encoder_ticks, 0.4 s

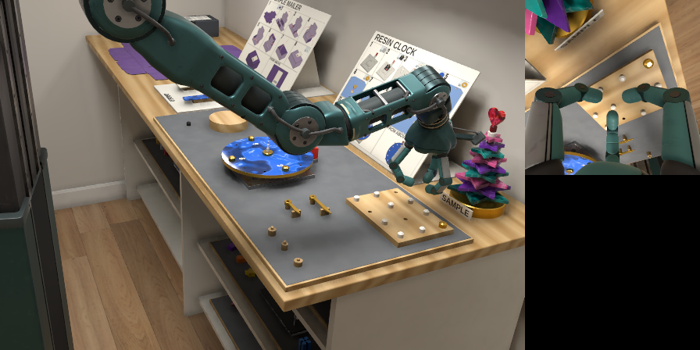R joints -11 46 60 21 -71 148, 653 150 917, 0 1 -100, -74 -67 -1, 32, tips 0 -25 137, 21 12 137, -21 12 136. Torso joints 688. Base. Camera 117 -837 1467, 18 88 -45, 98 -18 4
1925,2571,2727,2292,1237,3734,32,0,-25,137,21,12,137,-21,12,136,688,0,0,2048

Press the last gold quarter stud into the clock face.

2001,2578,2674,2284,1288,3728,32,0,-25,137,21,12,136,-21,12,136,688,0,0,2048
